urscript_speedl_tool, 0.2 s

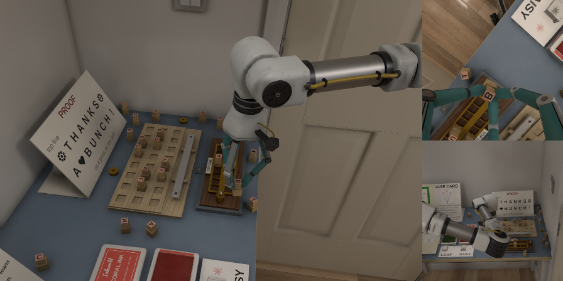R 80 577 549, -4 100 -2, -100 -4 -3, 9, tips 0 -18 200, 5 5 200, -6 5 201. Base. Camera 691, 3 64 77, 100 -5 0

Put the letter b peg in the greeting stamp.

speedl(in_tool([-0.282, -0.011, -0.011, -0.22, 0.11, 0.30]), a=5)
rq_move(255)
set_thumb([0.000, 0.000, 0.000])
set_index([0.000, 0.000, 0.000])
set_middle([0.000, 0.000, 0.000])
set_base([0.000, 0.000, 0.00])
